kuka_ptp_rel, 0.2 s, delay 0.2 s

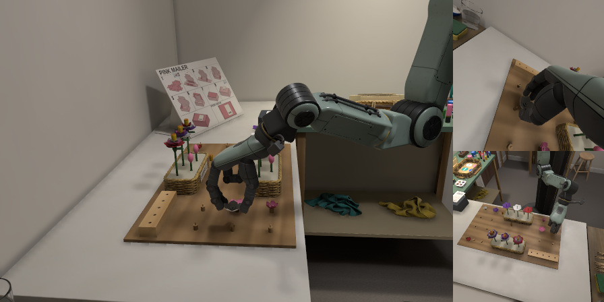R joints -70 12 99 -29 -83 45, 356 497 856, 5 2 -100, 93 36 6, 33, tips 20 29 149, 31 82 150, 9 81 150, -14 49 75. Torso joints 664. Base. Camera -197 1060 1261, 67 -66 -34, -72 -70 -4

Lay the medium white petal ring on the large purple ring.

PTP_REL {A1 3.80, A2 -0.84, A3 6.36, A4 1.79, A5 -4.06, A6 -5.21}
GRIP(29.3)
